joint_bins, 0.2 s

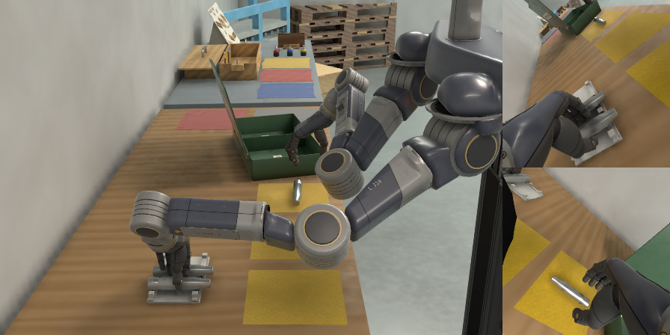R joints -37 56 87 141 -27 -116 -78, 329 -287 952, -1 0 -100, 100 0 -1, 50, tips 15 14 124, 21 79 126, 4 79 125, -12 80 122, -28 81 109. L joints 23 69 -54 36 86 -88 -85, 611 172 877, 0 0 -100, 1 100 0, 33, tips 15 -23 125, 21 -71 125, 4 -70 125, -12 -71 122, -28 -73 109. Torso joints 565. Base. Camera 387 1178 1542, 6 -92 -38, -100 -5 -4

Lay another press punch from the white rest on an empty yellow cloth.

128 128 128 128 128 128 128 133 128 128 128 128 128 128 128 128 128 128 128 128 128 128 128 128 127 128 127 128 129 127 86 128 128 128 128 128 128 128 128 128 128 128 128 128 128 128 128 128 128 128
